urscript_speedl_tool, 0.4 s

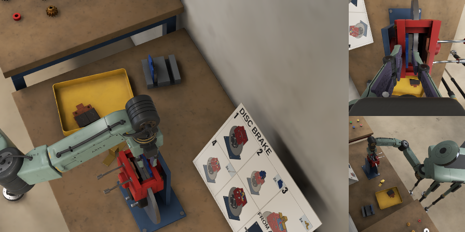R -51 1425 698, 1 100 0, -90 1 -44, 19. Base. Camera 1722, 2 86 51, 100 -2 0

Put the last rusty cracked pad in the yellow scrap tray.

speedl(in_tool([-0.002, 0.013, -0.068, 0.00, 0.00, 0.00]), a=5)
rq_move(213)
set_base([0.000, 0.000, 0.000])
